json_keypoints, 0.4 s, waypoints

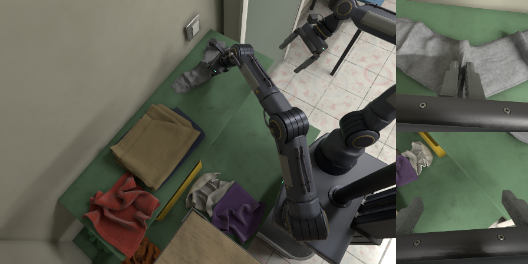R 403 -269 1257, 41 58 -71, 82 -57 0, 110. L 687 -134 1165, 67 0 -74, 0 -100 0, 9. Base. Camera 242 409 2070, 31 -27 -91, -80 -59 -10
{"right": {"points": [354.7, -338.7, 1341.8, 350.1, -231.7, 1257.2, 456.7, -306.2, 1257.1]}, "left": {"points": [606.8, -134.1, 1254.5, 687.2, -148.2, 1165.4, 687.2, -119.5, 1165.5]}, "base": [0.0, 0.0, 0.000]}

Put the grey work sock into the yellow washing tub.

{"right": {"points": [354.3, -338.5, 1341.8, 349.8, -231.5, 1257.2, 456.3, -306.0, 1257.1]}, "left": {"points": [529.2, -96.0, 1387.3, 609.6, -109.6, 1298.2, 609.6, -81.9, 1298.2]}}
